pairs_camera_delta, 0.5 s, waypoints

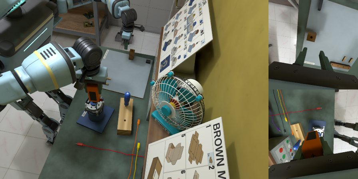R -164 2 756, -9 59 80, -99 -10 -3, 42. L -47 -286 1209, -9 59 81, -21 78 -59, 40. Base. Camera 943, 9 -59 -81

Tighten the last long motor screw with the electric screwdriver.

R: position x=-1 y=+3 z=+5 rotation rx=-0.2 ry=+0.4 rz=+0.1 grip=-12 | L: position x=+0 y=+0 z=+1 | base forward=+0 left=+0 turn_left=+0.0
